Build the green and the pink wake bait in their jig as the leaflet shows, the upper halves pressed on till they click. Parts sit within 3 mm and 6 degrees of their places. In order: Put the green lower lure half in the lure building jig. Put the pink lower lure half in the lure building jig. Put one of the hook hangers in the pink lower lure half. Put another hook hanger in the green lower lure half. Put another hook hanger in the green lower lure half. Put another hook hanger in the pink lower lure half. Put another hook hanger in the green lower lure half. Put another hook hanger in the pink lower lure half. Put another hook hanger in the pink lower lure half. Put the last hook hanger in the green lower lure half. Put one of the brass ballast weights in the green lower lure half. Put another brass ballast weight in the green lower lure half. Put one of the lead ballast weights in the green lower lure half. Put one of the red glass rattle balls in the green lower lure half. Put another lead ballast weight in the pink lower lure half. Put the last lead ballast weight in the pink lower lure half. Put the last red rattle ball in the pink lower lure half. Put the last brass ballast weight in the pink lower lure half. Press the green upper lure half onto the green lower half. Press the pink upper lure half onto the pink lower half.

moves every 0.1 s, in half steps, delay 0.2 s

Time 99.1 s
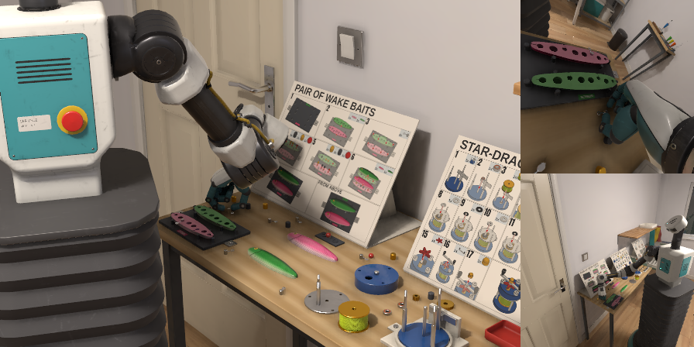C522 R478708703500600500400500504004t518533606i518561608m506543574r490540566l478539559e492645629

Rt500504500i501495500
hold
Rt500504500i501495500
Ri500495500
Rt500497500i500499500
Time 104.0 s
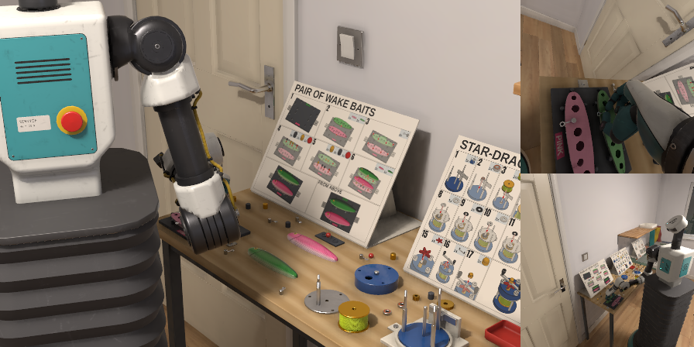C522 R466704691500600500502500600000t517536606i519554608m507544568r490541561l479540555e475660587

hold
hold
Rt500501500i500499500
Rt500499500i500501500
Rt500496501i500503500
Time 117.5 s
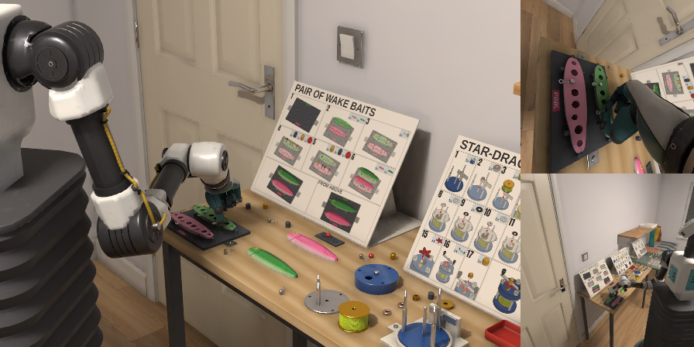C522 R476704680517599500498500600000t518535606i519555607m507544569r490541561l478540555e440660582

R498490500t500500501m500500504l501499503
R502480498500502500500i500501501m500500502r500500502l501499503
R523474489500508502500m500500502r500500502l500500502
R546472477500516502500r500500502l500500501
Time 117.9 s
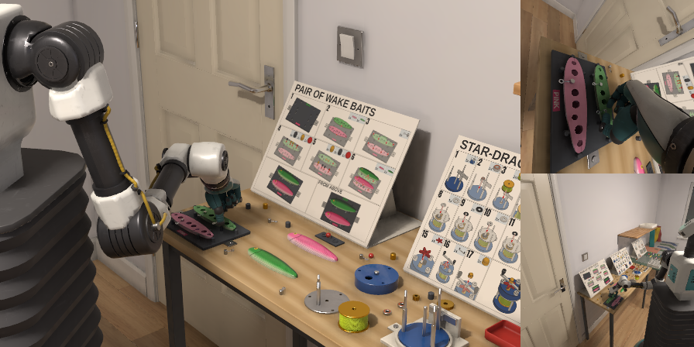C522 R476704680517599500498500600004t518533606i518560607m507544571r490541563l478540557e440660582

R570480464502522504500m500500502r500500502
R585490457502526506500
R593498454500526506500
R593498454500526506500
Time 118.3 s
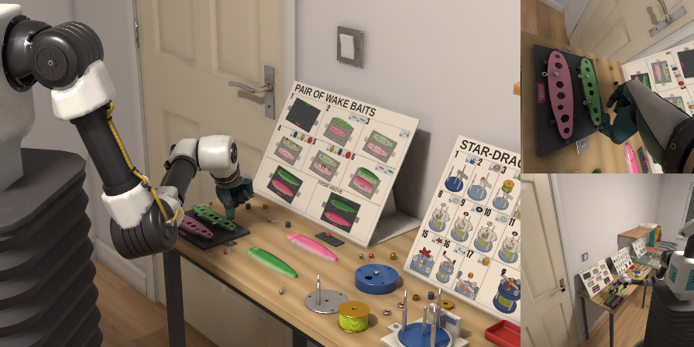C522 R484699675515599499508500600004t517533607i518561608m507544573r490541565l478539559e449658577

R591496454502526504500
R591496454502526504500
R591496454502526504500
R593496454502528504500
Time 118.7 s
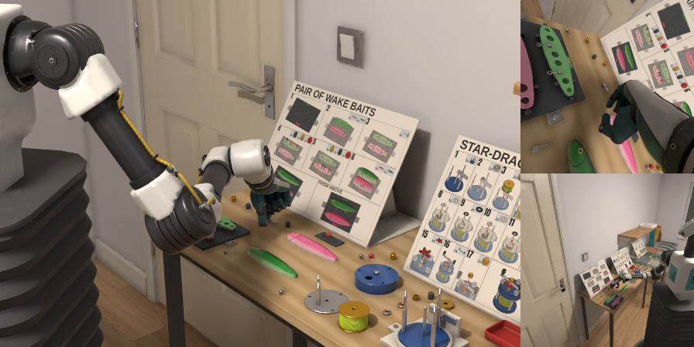C522 R504699665510599497527500596004t518533607i518561608m507544574r490541566l478539559e466648568

R591498454502528504500
R591498454504526504500
R591496452504526504500
R591496454504526504500
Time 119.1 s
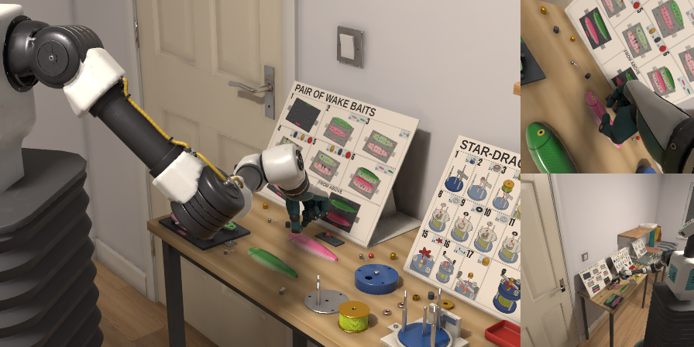C522 R524699656506600497545500589004t518533607i518561608m507544574r490541566l478539559e478637563

R589500453502526504500
R585506457502524502500
R562520468502522502500
R533532482502516502500
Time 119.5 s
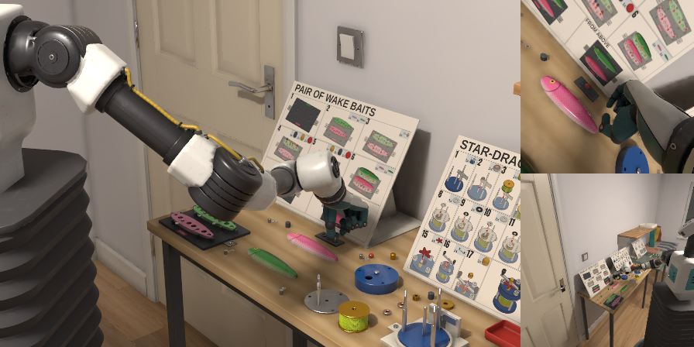C522 R543700646501600498561500579004t518533607i518561608m507544574r490541566l478539559e485629562

R510526493502508500500
hold
R496498500
hold
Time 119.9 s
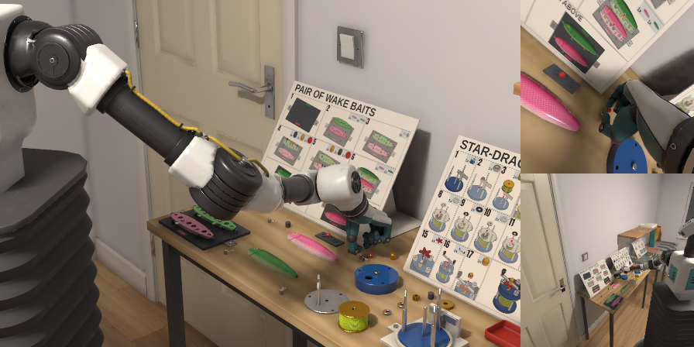C522 R553705641499600500570500572004t518533607i518561608m507544574r490541566l478539559e484632566

hold
hold
R496502502
R496506502
R496510500
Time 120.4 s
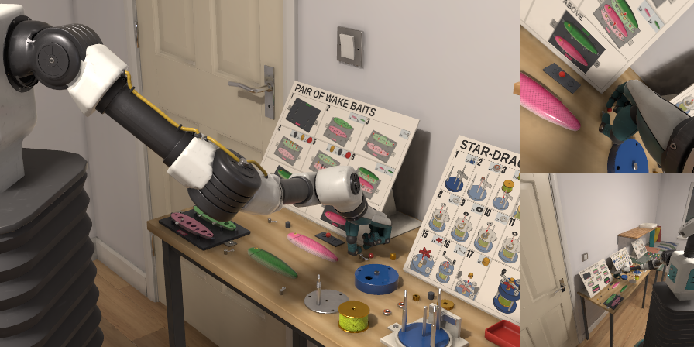C522 R553705641500600500570500572004t518533607i518561608m507544574r490541566l478539559e484632566

R496508500
R496506502
R498502502
R498500500
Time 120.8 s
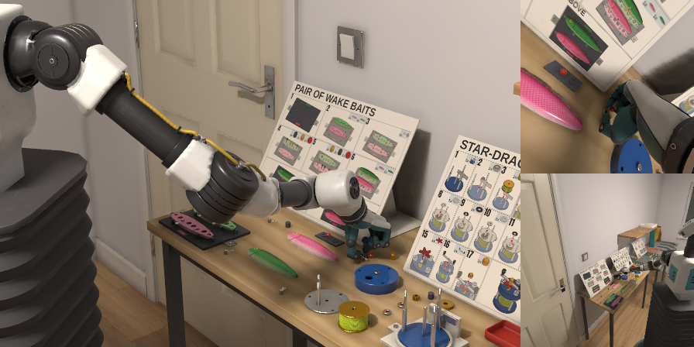C522 R552707641500600500570500572004t518533607i518561608m507544574r490541566l478539559e482634568

hold
hold
hold
Rt500505500i500495500
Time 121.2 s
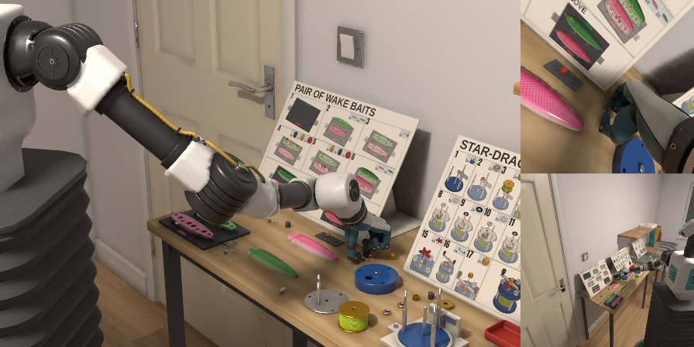C522 R552709641500600500570500572004t518533607i518561608m507544574r490541566l478539559e482634568

hold
Ri501495500
Ri501495500
Rt500498499i500498499
Rt500499498i500498498m500500497r500500498l501500498
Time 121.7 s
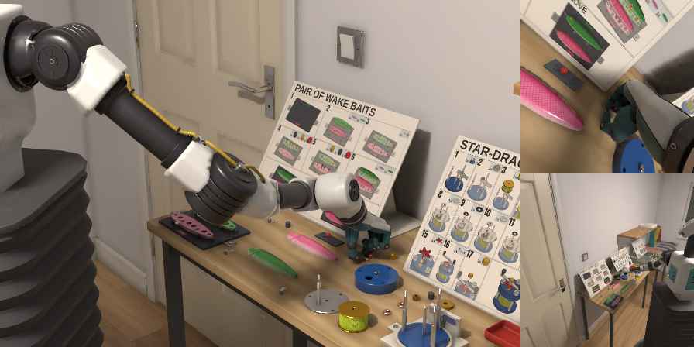C522 R552709641500600500570500572000t517537607i519556609m507544574r490541566l478539559e482634568

Rt500502498i500497498r500500497
Rm500500497l500500497
Rm500500497r500500497
Rt501502500r500501498l500501498
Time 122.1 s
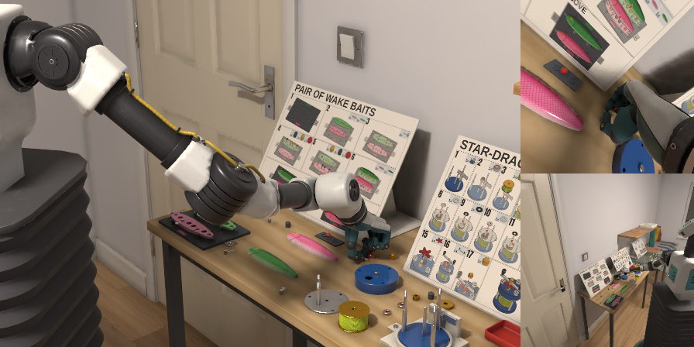C522 R552709641500600500570500572000t517536605i519554608m507544571r490541564l479539557e482634568

R498488500r500501498
R496474500
R498464500
R498462500
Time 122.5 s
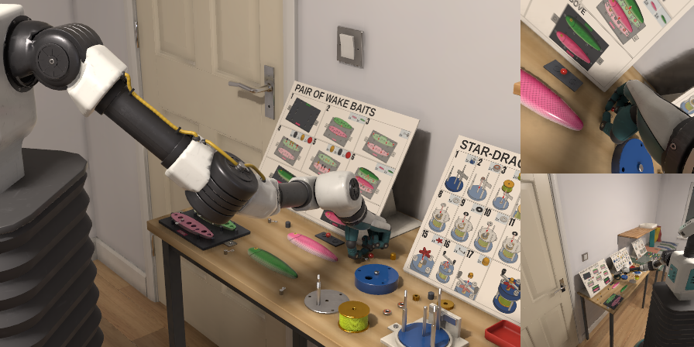C522 R552707641500600500570500572000t518536606i519554608m507544569r490541561l478540555e482634568

R498472500
R496484502
hold
hold
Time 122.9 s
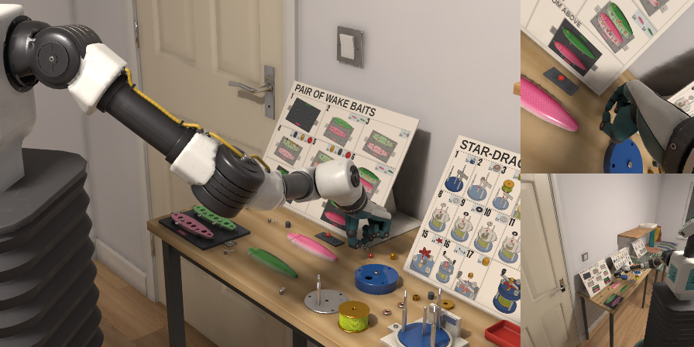C522 R552702641500600500570500572000t518536606i519554608m507544569r490541561l478540555e485629564

hold
B500503498
B500513492
B499526485
B499539477
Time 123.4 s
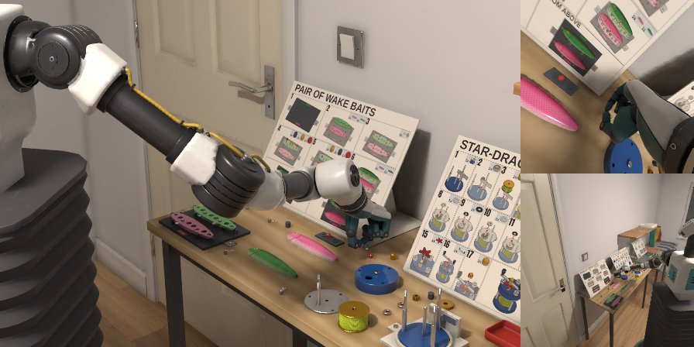C522 R552702641500600500570500571000t518536606i519554608m507544569r490541561l478540555e485629564

B500550471
B500558465
B500561463
B500561463
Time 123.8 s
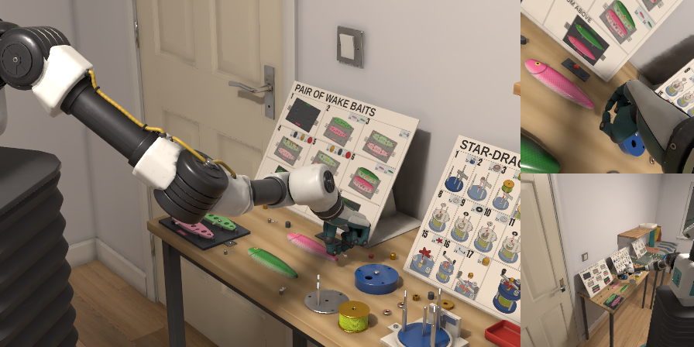C522 R538701632500600500575500566000t518536606i519554608m507544569r490541561l478540555e469629560

B500557466
B500551469
R502500500 B499540476
B499528483
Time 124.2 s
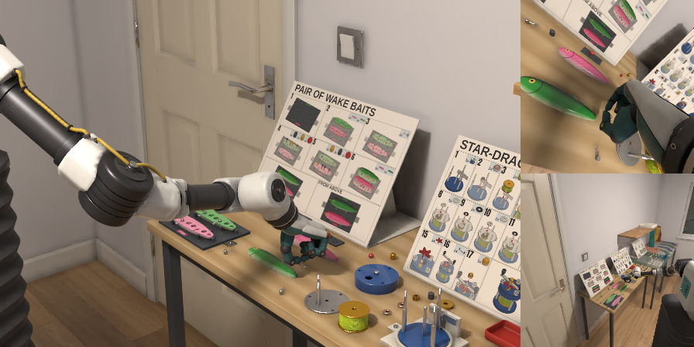C522 R517701620500600500582500558000t518536606i519554608m507544569r490541561l478540555e441629557

B500514491
hold
hold
hold
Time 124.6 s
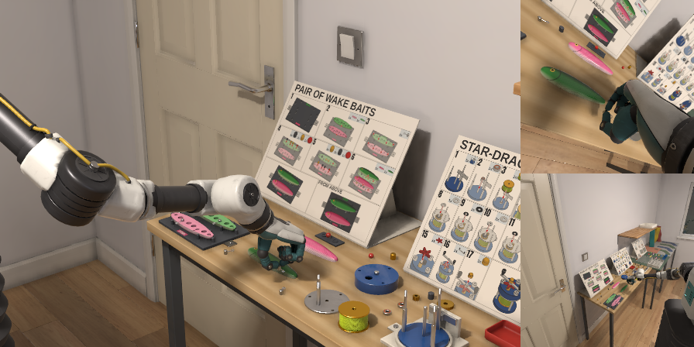C522 R508701616500600500584500554000t518536606i519554608m507544569r490541561l478540555e427629557

hold
hold
hold
hold
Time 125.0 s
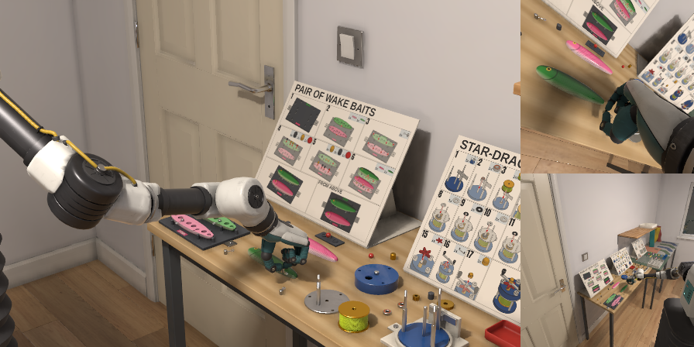C522 R510702616500600500584500554000t518536606i519554608m507544569r490541561l478540555e427629556

hold
R489484509500510500500
R479472523500522500500
R463474540500532500500
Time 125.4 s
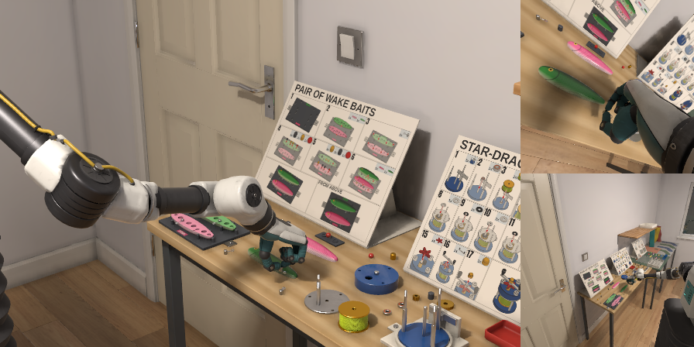C522 R509701616500600500584500554000t518536606i519554608m507544569r490541561l478540555e427629556

R451488551500538500500
R446496557500540500500
R446496559500540500500
R448498559498540500500
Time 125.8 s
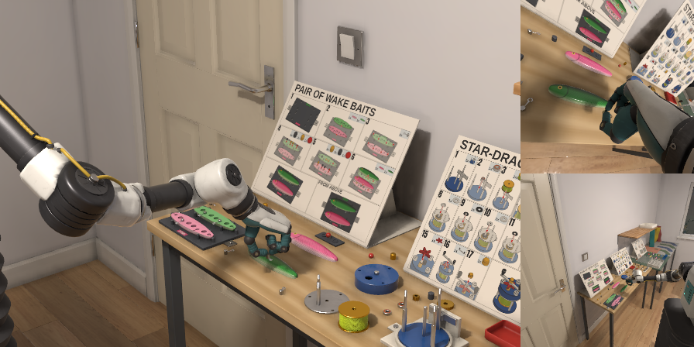C522 R501698625500600501595500532000t518536606i519554608m507544569r490541561l478540555e424633557

R448498557498538500500
R448498557500538500500
R448498557500540500500
R448498557500540500500
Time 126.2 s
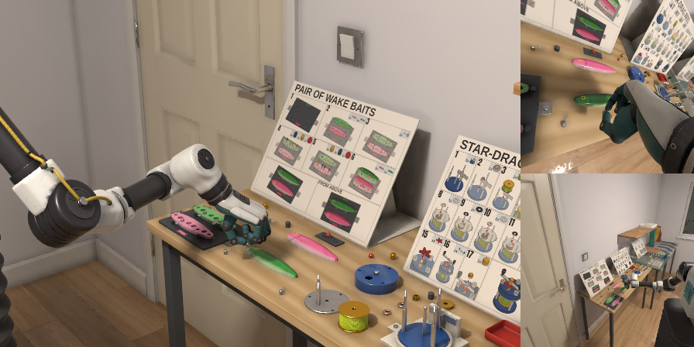C522 R491698637500600500600500504000t518536606i519554608m507544569r490541561l478540555e414647571

R446498559498540502500
R446498557498540502500
R448496557500538500500
R446496557500538500500
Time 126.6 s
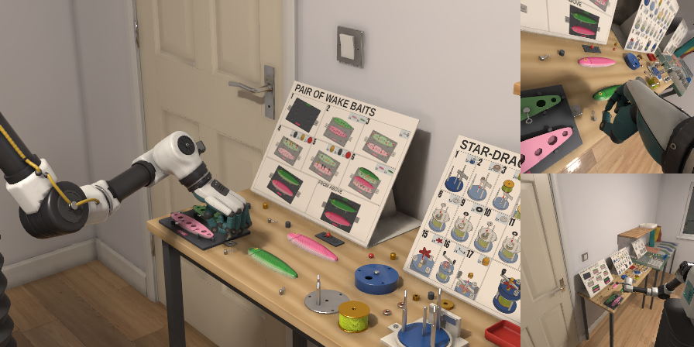C522 R480698649500600500597500475000t518536606i519554608m507544569r490541561l478540555e404654590

R446496557500538500500
R446498557500540500500
R451500553500538500500
R464512538498530500500
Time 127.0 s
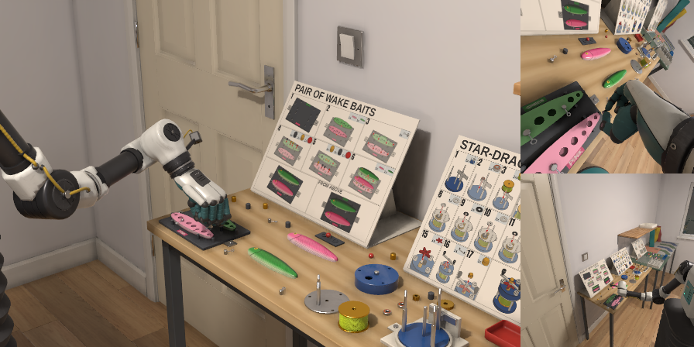C522 R469698661500600501586500449000t518536606i519554608m507544569r490541561l478540555e396654609

R477522523498522500500
R490516507500512500500
R496504502
hold
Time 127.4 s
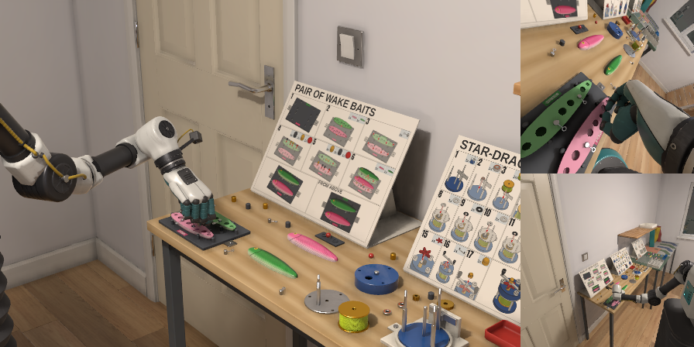C522 R463701668500600500574500432000t518536606i519554608m507544569r490541561l478540555e393650622

hold
R494496500500510500500
R490496499500520500500
R492496500500516500500
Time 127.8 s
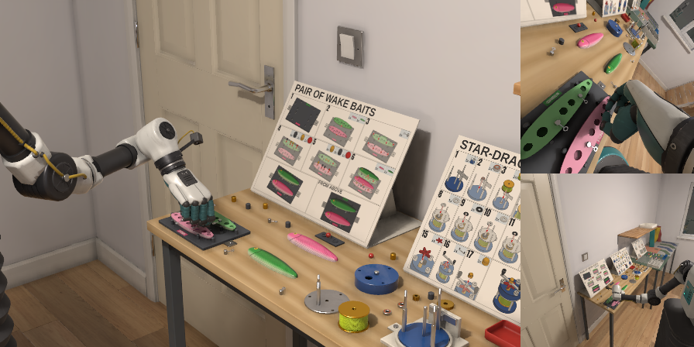C522 R463701668500600500573500432000t518536606i519554608m507544569r490541561l478540555e393650623

R496496500
hold
hold
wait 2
R496498500
